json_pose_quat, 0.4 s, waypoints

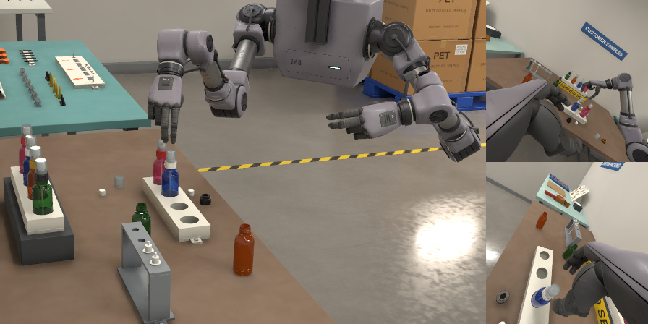R 675 -169 193, 0 0 -100, 94 35 0, 57, tips 15 11 124, 24 82 125, 5 82 126, -11 40 66, -27 38 60. L 500 201 250, -26 -90 -34, -96 27 0, 62, tips 15 -8 124, 24 -86 126, 5 -85 125, -11 -40 66, -27 -37 59. Base. Camera 2254 664 787, -87 -35 -35, -39 92 5
{"right": {"position": [0.675, -0.169, 0.193], "rotation": [0.001, -0.572, -0.820, 0.000], "gripper": 0.057, "thumb": [0.015, 0.011, 0.124], "index": [0.024, 0.082, 0.125], "middle": [0.005, 0.082, 0.126], "ring": [-0.011, 0.040, 0.066], "little": [-0.027, 0.038, 0.060]}, "left": {"position": [0.500, 0.201, 0.250], "rotation": [0.460, 0.494, -0.652, 0.345], "gripper": 0.062, "thumb": [0.015, -0.008, 0.124], "index": [0.024, -0.086, 0.126], "middle": [0.005, -0.085, 0.125], "ring": [-0.011, -0.040, 0.066], "little": [-0.027, -0.037, 0.059]}, "base": [0.000, 0.000, 0.000]}

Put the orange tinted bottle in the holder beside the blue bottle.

{"right": {"position": [0.676, -0.167, 0.194], "rotation": [0.000, -0.572, -0.820, -0.001], "middle": [0.005, 0.083, 0.126], "ring": [-0.011, 0.040, 0.065]}, "left": {"position": [0.501, 0.203, 0.251], "rotation": [0.459, 0.494, -0.653, 0.345], "index": [0.024, -0.085, 0.126], "middle": [0.005, -0.086, 0.125], "little": [-0.027, -0.038, 0.059]}, "base": [0.029, 0.053, -0.016]}
